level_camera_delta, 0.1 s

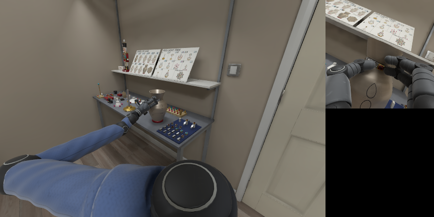R -76 317 959, 52 -28 81, 72 -37 -59, 21, tips 0 -22 159, 15 21 160, -15 21 160. Base. Head -72 22. Camera 1285, 0 38 92, 100 0 0

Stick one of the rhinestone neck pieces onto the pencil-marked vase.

R501499501500499500501t500500500i500499499m500500500 B500500500 E500500
